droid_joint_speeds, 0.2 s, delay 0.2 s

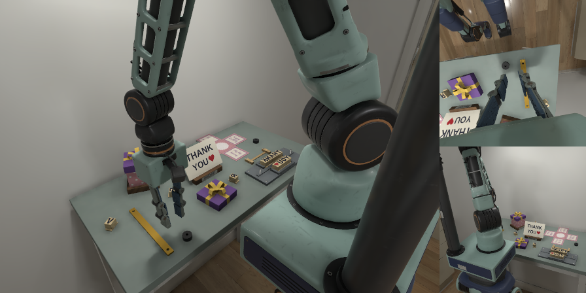R joints -55 23 -25 135 21 26 6, 310 172 912, -1 -2 -100, -11 99 -2, 31. Torso joints 402. Base. Camera -98 383 1358, 63 -58 -51, -69 -73 -3

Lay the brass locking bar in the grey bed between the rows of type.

[0.02, 0.14, 0.09, -0.06, 0.09, -0.07, 0.05, 0.78, 0.000, 0.000, 0.000, 0.00]
